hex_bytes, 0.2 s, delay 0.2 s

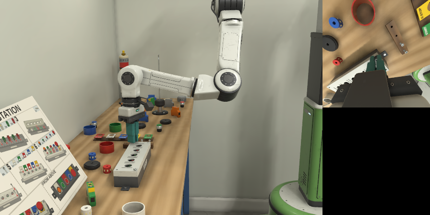R -112 393 1169, -1 100 0, 53 0 85, 8. Base. Camera 459, -1 23 97, 100 3 0

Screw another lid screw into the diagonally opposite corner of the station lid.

807801803804805A6AFFF800800800
